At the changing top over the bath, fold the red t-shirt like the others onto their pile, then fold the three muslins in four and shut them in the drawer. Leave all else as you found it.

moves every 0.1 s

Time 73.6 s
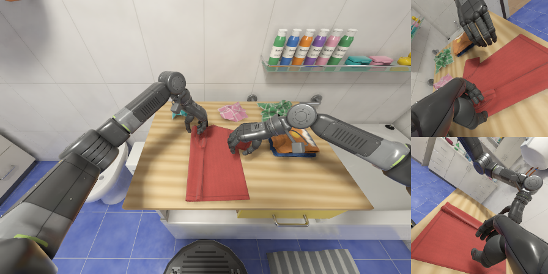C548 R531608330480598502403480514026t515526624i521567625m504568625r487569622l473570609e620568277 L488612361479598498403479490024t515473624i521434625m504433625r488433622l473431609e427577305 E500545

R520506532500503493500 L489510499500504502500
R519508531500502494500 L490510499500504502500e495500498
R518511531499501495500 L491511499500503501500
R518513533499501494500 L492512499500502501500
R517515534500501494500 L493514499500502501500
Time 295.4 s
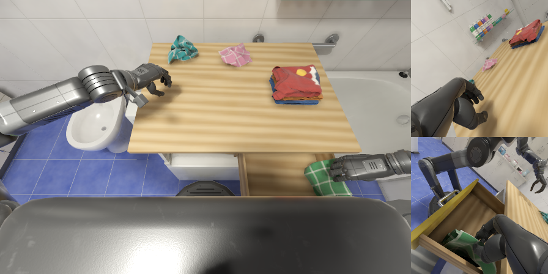C565 R615633273503600500400503499000t516537623i521552625m504552625r487547622l473549610e623580203 L462605349519594528447534422024t515473625i521434626m504434625r488433621l472431609e375565272 E500562

R481509501500500496500
R480509501500500496500
R482509500500500496500
R483510500500500495500
R484511500500500495500
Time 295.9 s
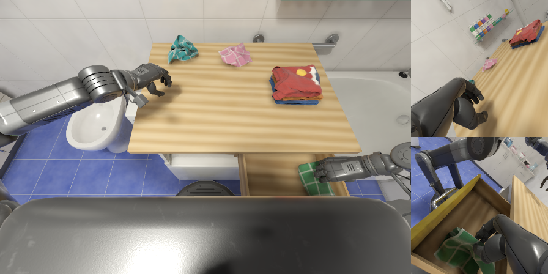C565 R607637272510600500401510499000t516537623i521552625m504552625r487547622l473549610e621581201 L462605349519594528447534422024t515473625i521434626m504434625r488433621l472431609e375565272 E500562

R483511501500500495500
R484511501500500495500
R484511501501500495500
R484511500501500495500e501499501
R484511500500500495500e501501503
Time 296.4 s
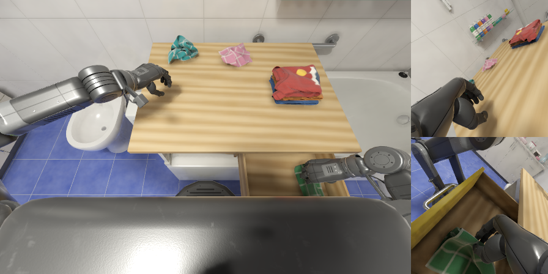C565 R598644272520598501402520499000t516537623i521552625m504552625r487547622l473549610e621582201 L462605349519594528447534422024t515473625i521434626m504434625r488433621l472431609e375565272 E500562

R484512501500500494500e501503504
R485512501500500495500
R485512501500500495500
R485512501500500495500
R484512501500500494500
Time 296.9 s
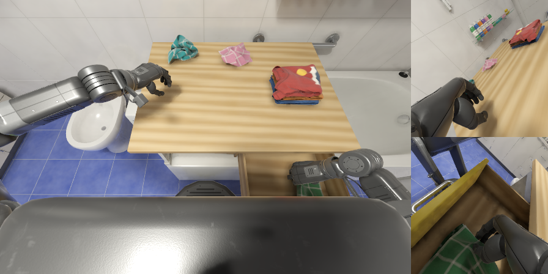C565 R591650272530596501404530499000t516537623i521552625m504552625r487547622l473549610e621585204 L462605348519594528447534422024t515473625i521434626m504434625r488433621l472431609e375565272 E500562

R485512500500500494500
R486511500500500495500
R488510500500500496500
R490509500501500496500
R492507501501500497500
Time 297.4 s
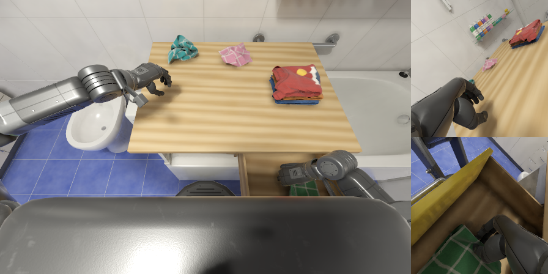C565 R585656272538592501408538499000t516537623i521552625m504552625r487547622l473549610e619589207 L462605348519594528447534422024t515473625i521434626m504434625r488433621l472431609e375565272 E500562

R495504501500500498500
R497502501
R499501500
hold
hold
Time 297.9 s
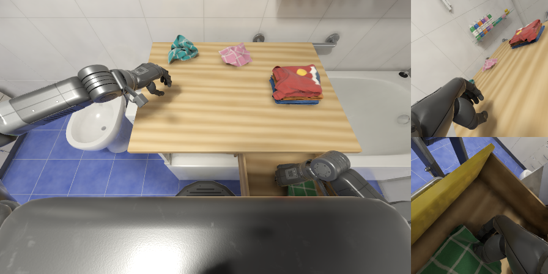C565 R583657272540592501408540499000t516537623i521552625m504552625r487547622l473549610e618591208 L462605348519594528447534422024t515473625i521434626m504434625r488433621l472431609e375565272 E500562

hold
hold
hold
R500500500
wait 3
Rt500507498i499496499m500499499r500502500l499502500
R500499501500500499500t500500499i500504500m500506500r500508500l499507500
Rt499492501i500512501m500513501r499517500l498516501
Rt499489501i500515500m500514500r500514500l500519500
R500499500m500510500r501508499l500513499
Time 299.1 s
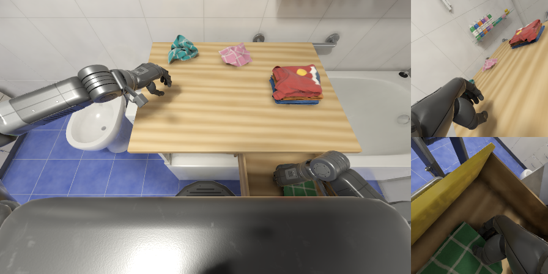C565 R583657272541591501409541499010t515534623i521558625m504560625r487558622l471560610e618591208 L462605348519594528447534422024t515473625i521434626m504434625r488433621l472431609e375565272 E500562

Ri500508500r501507500l501506499
Ri500506501m500503501r500505500l500502499
Ri500506501m501503501
Rl500501500
R499500500i500506501
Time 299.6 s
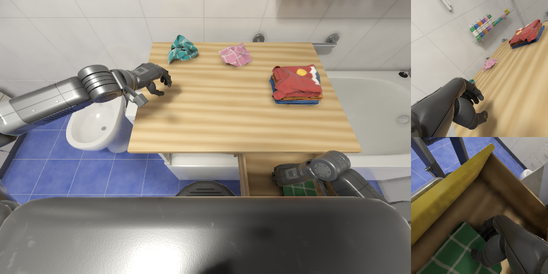C565 R583657272541591501409541499025t515526624i521566625m504567625r487568622l472570609e618591208 L462605348519594528447534422024t515473625i521434626m504434625r488433621l472431609e375565272 E500562

R499499500i500506501
hold
R500499501i500505501
R500499501m499500500
Ri500504501m499499500
hold
Rm500499500
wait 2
R498497500500500501500i501502501
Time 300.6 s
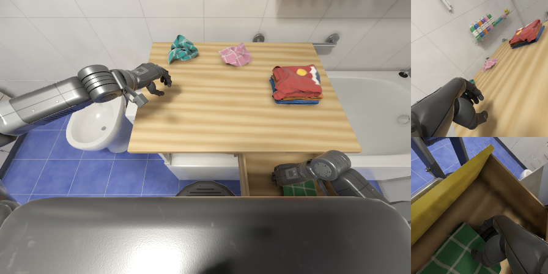C565 R583656272541591501409541499027t515526624i521569625m504568625r487568622l472570609e619590208 L462605348519594528447534422024t515473625i521434626m504434625r488433621l472431609e375565272 E500562

R496493500
R493486500500500502500i500499500
R491481501499500502500i500497499
R493477501499501504500e502497500
R497475501500502505500
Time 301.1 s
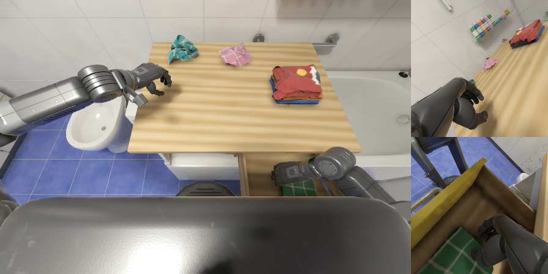C565 R580649272537593500407537499027t515526624i521568625m504568625r487568622l472570609e620589208 L462605348519594528447534422024t515473625i521434626m504434625r488433621l472431609e375565272 E500562

R500474500500502506500
R501474501500502507500
R502473502500502507500
R502473503500502507500
R502473503500503507500
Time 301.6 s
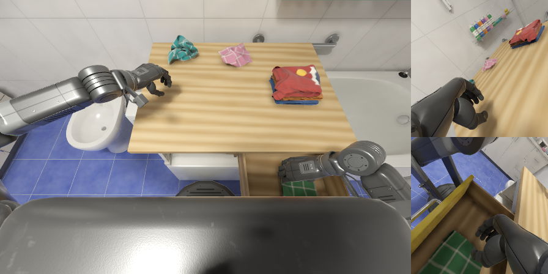C565 R580637272527596500404527503027t515526624i522568625m504568625r487568622l472570609e621585206 L462605349519594528447534422024t515473625i521434626m504434625r488433621l472431609e375565272 E500562

R501474503500503507500
R502474503500502506500
R502476503500502506500
R501481503499502504500
R501488502499501503500
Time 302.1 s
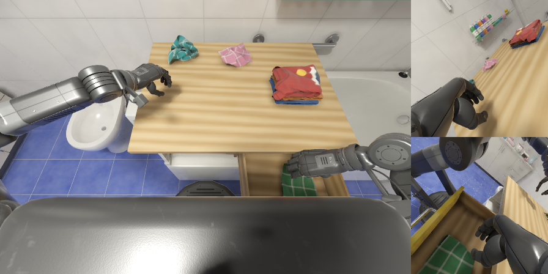C565 R580624274515599499401515507027t515526624i522568625m504568625r487568622l472570609e621584205 L462605349519594528447534422024t515473625i521434626m504434625r488433621l472431609e375565272 E500562

R501494502
hold
hold
hold
R499498502500501500500t500498500i499502500m500503500r500503500l500503500
R498495504500502501500
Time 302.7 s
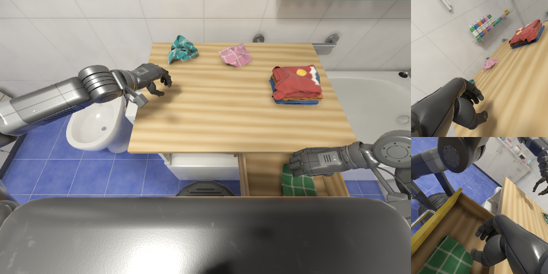C565 R580622274513599499401513508029t515525624i521569625m504569625r487569622l472571609e622584206 L462605349519594528447534422024t515473625i521434626m504434625r488433621l472431609e375565272 E500562

R497490507501503502500t500498500
R496486510501505504500i500501500
R494483514501507505500
R492482518501508506500
R488483524502510507500
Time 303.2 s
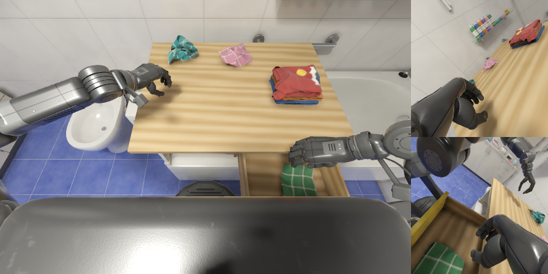C565 R578615280506600499402506517031t515524624i521570625m504570625r487571622l472573609e623585210 L462605349519594528447534422024t515473625i521434626m504434625r488433621l472431609e375565272 E500562

R484484529502512507500
R480486534502513507500
R477487538503514507500e507502530
R474489541504515507500e505503533
R473491542504515507500
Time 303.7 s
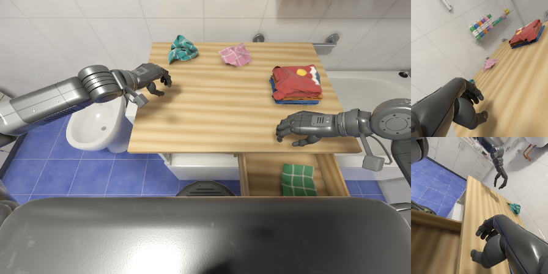C565 R567608297494600503408494540031t515524624i521570625m504570625r487571622l472573609e627585224 L462605348519594528447534422024t515473625i521434626m504434625r488433621l472431609e375565272 E500562

R474493542504514508500
R474494543504514508500
R475496543505515507500e488519534
R476497543506515506500e481526532
R477497542506515505500e476529530
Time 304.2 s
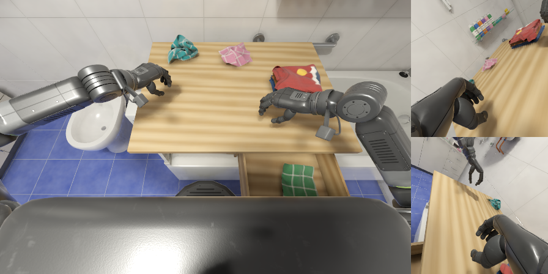C565 R553606321484598514425479562031t515524624i521570625m504570625r487571622l472573609e624591242 L462605348519594528447534422024t515473625i521434626m504434625r488433621l472431609e375565272 E500562

R477497542506515505500
R477498542507515505500
R477499543507515504500
R478499544507515504500
R479499544506515504500
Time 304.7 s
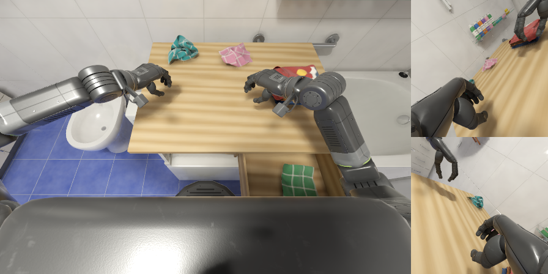C565 R541605344482594528445467577031t515524624i521570625m504570625r487571622l472573609e608604258 L462605348519594528447534422024t515473625i521434626m504434625r488433621l472431609e375565272 E500562

R481500543506515505500
R482500543507515505500
R483500543507514504500
R484500544507514503500
R485502544507512502500
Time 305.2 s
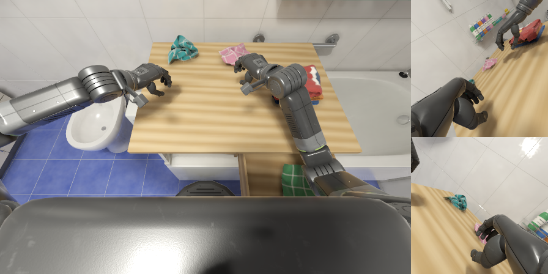C565 R533605367484589542468455583031t515524624i521570625m504570625r487571622l472573609e589612269 L462605348519594528447534422024t515473625i521434626m504434625r488433621l472431609e375565272 E500562

R485504544507511502500
R486505544507511501500
R487507544507511501500e465500519
R489508543507511501500e476494521
R490509542507510501500e483489522
